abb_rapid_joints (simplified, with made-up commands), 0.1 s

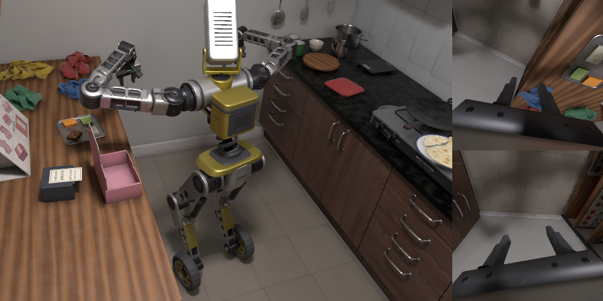R joints 115 72 -116 92 -87 71 -164, 494 -424 116, 29 2 -96, -5 100 0, 74. L joints 110 68 -90 123 -86 82 -126, 416 235 206, 36 -15 -92, 7 99 -14, 44. Torso joints 356. Base. Camera -1159 960 1141, 60 -52 -60, -60 -80 8
T_ROB_R: MoveAbsJ [114.5,71.6,-116.2,91.8,-87.1,70.7,-163.6], v10, fine, tool0;
T_ROB_R: g_MoveTo 73.7;
T_ROB_L: MoveAbsJ [110.2,68.3,-89.8,123.4,-85.9,82.1,-126.2], v10, fine, tool0;
T_ROB_L: g_MoveTo 44.3;
Set_torso [356.1];
Set_base [0.0,0.0,0.0];

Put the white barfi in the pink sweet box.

T_ROB_R: MoveAbsJ [114.5,71.5,-116.1,91.8,-87.1,70.7,-163.5], v300, fine, tool0;
T_ROB_L: MoveAbsJ [110.2,68.4,-89.8,123.4,-85.9,82.1,-126.2], v300, fine, tool0;
Set_base [-0.1,0.0,5.2];
